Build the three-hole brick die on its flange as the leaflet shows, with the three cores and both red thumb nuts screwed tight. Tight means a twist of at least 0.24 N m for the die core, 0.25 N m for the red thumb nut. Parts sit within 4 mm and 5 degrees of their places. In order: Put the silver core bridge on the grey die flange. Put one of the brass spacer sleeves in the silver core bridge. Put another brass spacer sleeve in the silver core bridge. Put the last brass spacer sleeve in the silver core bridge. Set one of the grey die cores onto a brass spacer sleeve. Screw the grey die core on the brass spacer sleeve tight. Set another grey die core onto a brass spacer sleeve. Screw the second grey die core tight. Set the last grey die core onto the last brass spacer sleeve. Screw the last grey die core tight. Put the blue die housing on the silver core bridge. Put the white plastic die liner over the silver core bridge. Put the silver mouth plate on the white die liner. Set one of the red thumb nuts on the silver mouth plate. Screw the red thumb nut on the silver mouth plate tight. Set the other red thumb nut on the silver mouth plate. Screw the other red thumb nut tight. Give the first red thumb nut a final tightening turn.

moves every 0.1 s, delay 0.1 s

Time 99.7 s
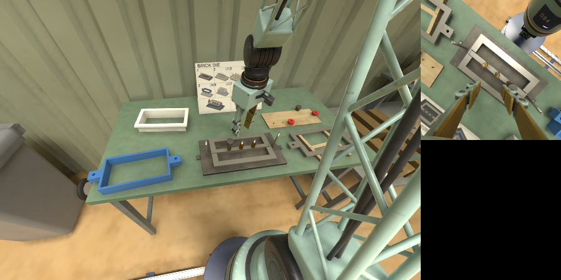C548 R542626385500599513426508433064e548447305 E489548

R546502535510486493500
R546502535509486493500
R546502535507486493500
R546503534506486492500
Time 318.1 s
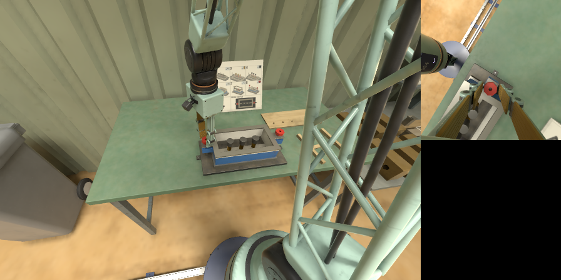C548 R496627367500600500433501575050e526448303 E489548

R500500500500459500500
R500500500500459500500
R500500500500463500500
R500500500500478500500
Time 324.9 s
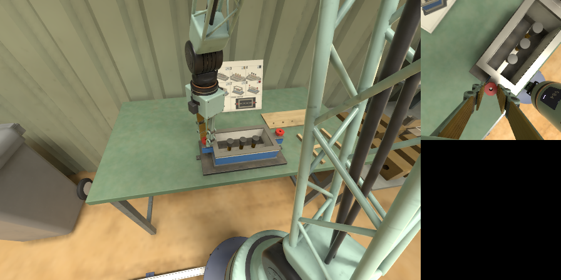C548 R496627366500600500563500422036e527448303 E489548

R500500501500510500500
R500500501500524500500
R500500501500533500500
R500500501500535500500
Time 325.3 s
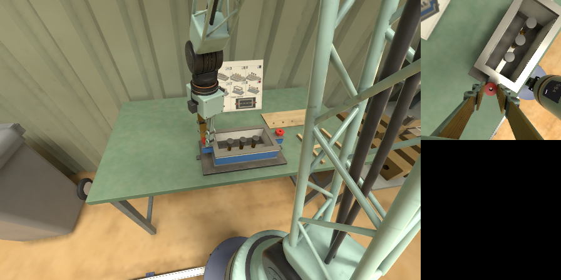C548 R496627366500600500544500410036e527448303 E489548

R500500501500536500500
R500500501500536500500
R500500501500534500500
R500500501500531500500
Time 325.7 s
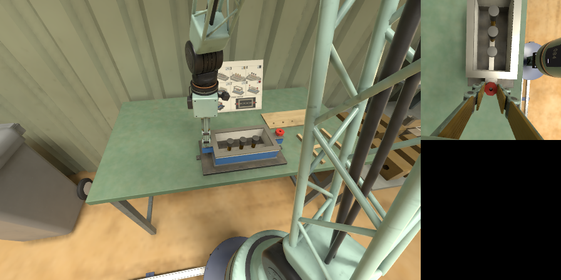C548 R496627366500600500493500400036e527448303 E489548

R500500501500528500500
R500500501500525500500
R500500501500521500500
R500500501500518500500
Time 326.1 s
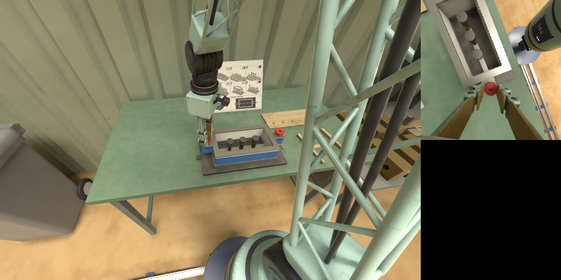C548 R496627366500600500457500410036e527448303 E489548

R500500501500513500500
hold
hold
R499500501500503500517
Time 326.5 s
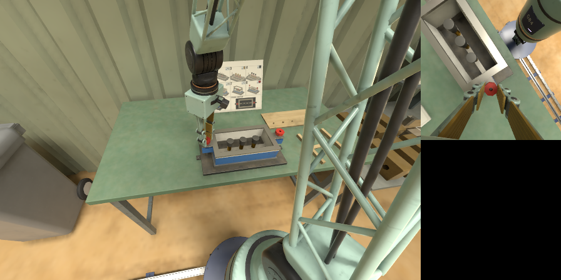C548 R496627366500600500446500416036e527448303 E489548

hold
hold
hold
R501498500501500500500
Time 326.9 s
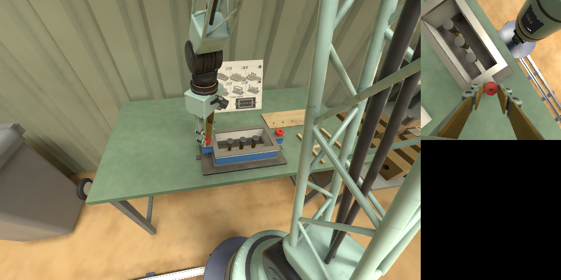C548 R496627366500600500445500417053e526448303 E489548

R506488501502498500500
R514479502503496500509
R531483505507493501500
R547493508512490501500
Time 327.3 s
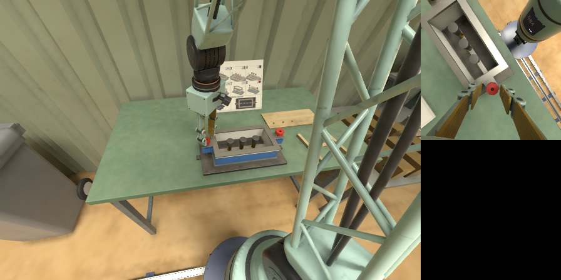C548 R500621367499600504448503414062e532444295 E489548

R556498508513489501500
R557499508513490499500
R557500509511490497500
R557499509509490495500
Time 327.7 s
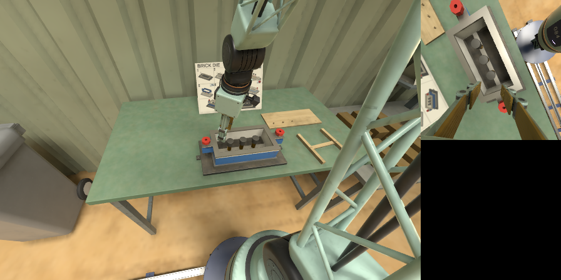C548 R523620371494598521462517409062e544441286 E489548

R558499509505491493500
R558501508502490491500
R558501508498488491500
R558501508495489492500
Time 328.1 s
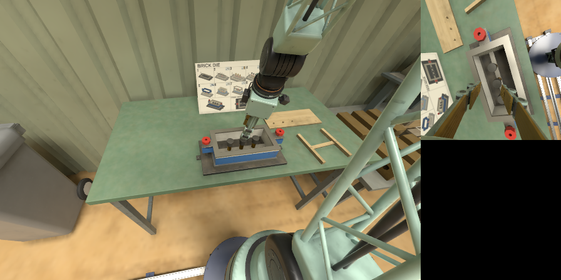C548 R547620375496596526476525406062e551441286 E489548

R559501507491489493500
R558502507488490494500
R554505507486491495500
R547510506487493495500
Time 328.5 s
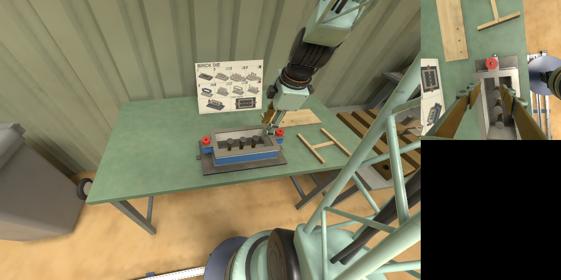C548 R570620379497599513494513401062e560444297 E489548

R533516504490495496500
R519519502494497496500
R508514501
R502505500499500497500
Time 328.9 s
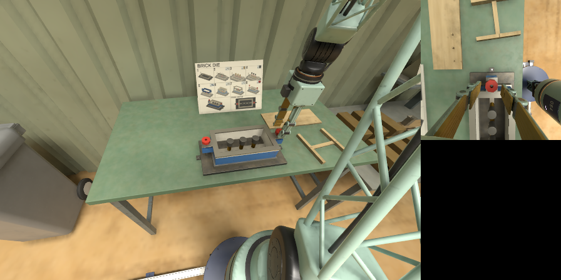C548 R582626380498600501501501400062e565449309 E489548

hold
R500501500500500499463
hold
hold
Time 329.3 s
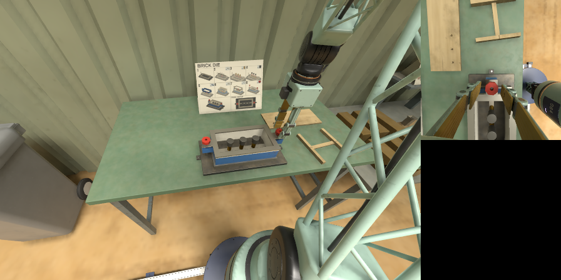C548 R583626380500600500501500400062e565449309 E489548

hold
hold
hold
hold
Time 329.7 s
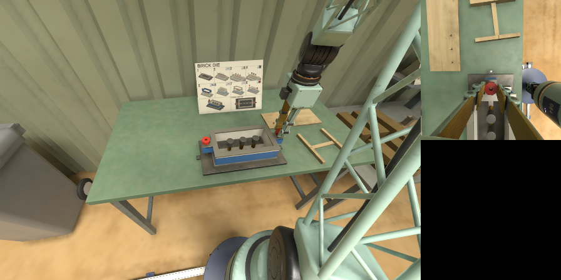C548 R583627380500600500501500400036e565449309 E489548

hold
R500500502500510500500
R500500502500520500500
R500500502500526500500
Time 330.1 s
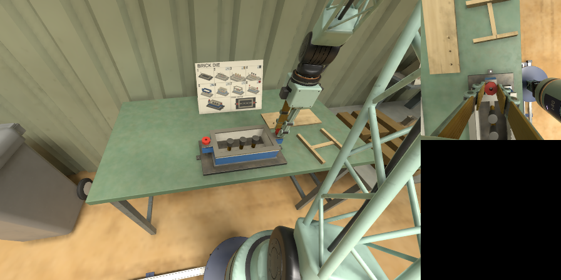C548 R583627380500600500487500401036e565449309 E489548

R500500501500527500500
R500500501500526500500
R500499501500524500500
R500499501500520500500
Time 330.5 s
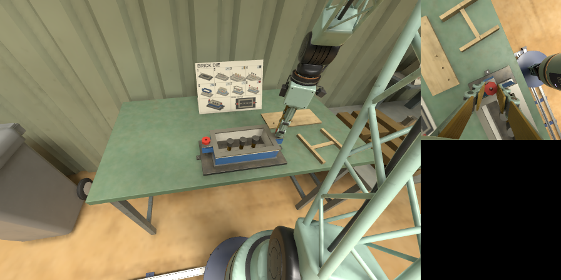C548 R583627380500600500453500412036e565449309 E489548

R500499501500516500500
R500499501500510500500
hold
hold
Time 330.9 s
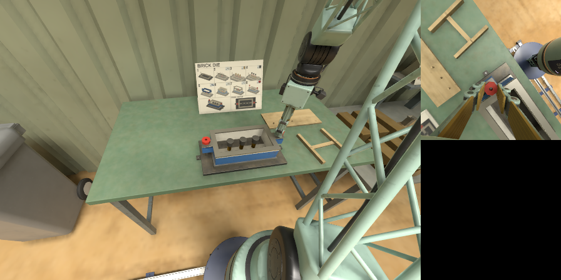C548 R583627380500600500442500418036e565449310 E489548

R500499501501503500517
hold
hold
R500497501500502500500
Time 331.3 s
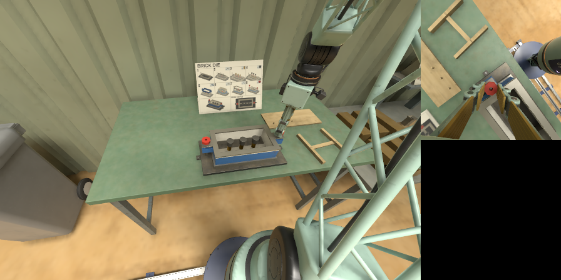C548 R583627380500600500442500419036e565449309 E489548

R500489501
R500480501500502500540
R500471502502501499540
R501466506505500499540
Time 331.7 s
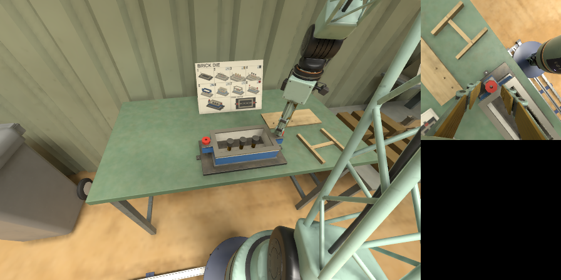C548 R583619381501600501441502420077e563446302 E489548

R503461510509500498533
R504459514512500497500
R504459516514500497500
R504461516514500497500
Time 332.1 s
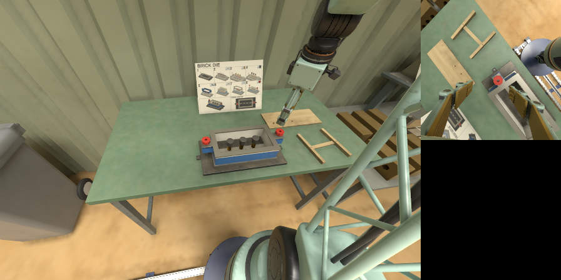C548 R584601386504598518441517421110e559441285 E489548

R504469513511500497500
R502478509508500498500
R501489506505500499500
hold
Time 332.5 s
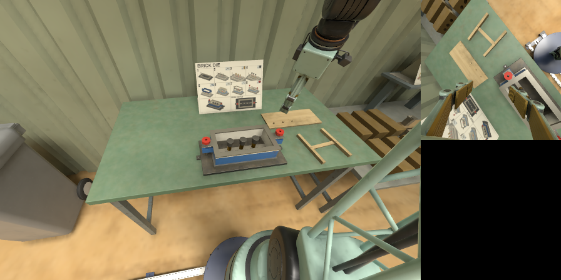C548 R585591390507595529442528424110e556439274 E489548

hold
hold
hold
hold
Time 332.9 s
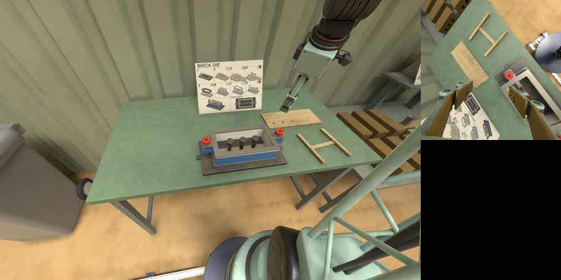C548 R585591390507595530442528424110e556439274 E489548

hold
hold
hold
hold
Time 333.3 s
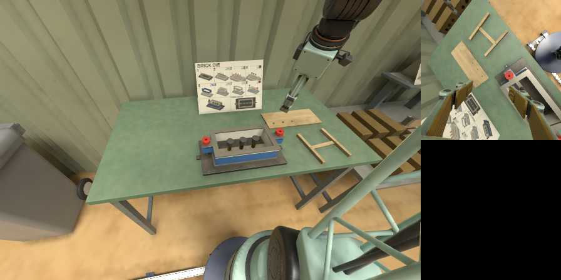C548 R585591390507595530442528424110e556439274 E489548

hold
hold
hold
hold
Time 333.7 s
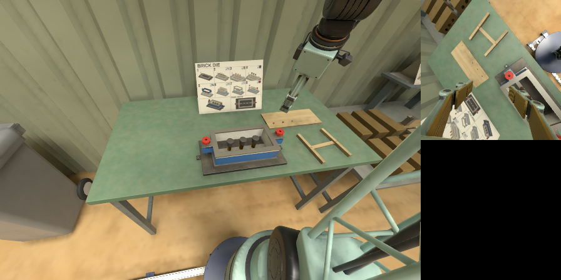C548 R585591390507595530442528424110e556439274 E489548

done
